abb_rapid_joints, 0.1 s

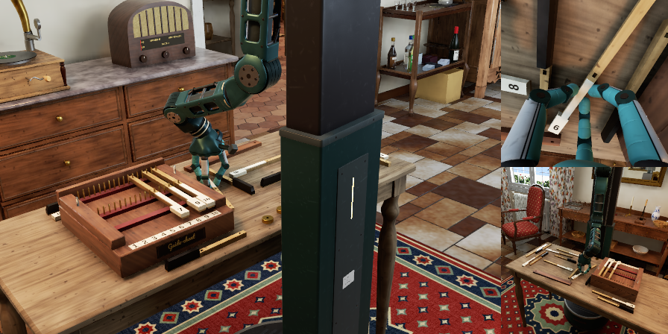R joints -15 -4 75 -31 -97 -50, 296 -1 20, 0 0 -100, 38 93 0, 15, tips 0 -19 153, 13 8 152, -12 7 152. Torso joints 835. Base. Camera -769 934 680, 64 -66 -40, -73 -68 -3
MoveAbsJ [-14.9,-3.5,75.0,-31.2,-97.2,-49.7], vmax, fine, tool0;
g_MoveTo 15.1;
Set_thumb [0.0,-19.0,153.0];
Set_index [13.2,7.6,151.9];
Set_middle [-11.5,6.7,152.1];
Set_torso [835.2];
Set_base [0.0,0.0,0.0];

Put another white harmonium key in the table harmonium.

MoveAbsJ [-14.9,-4.6,79.4,-31.5,-100.0,-51.5], vmax, fine, tool0;
g_MoveTo 0.5;
Set_thumb [0.0,-15.9,151.9];
Set_index [11.5,6.4,151.0];
Set_middle [-9.9,5.9,151.2];
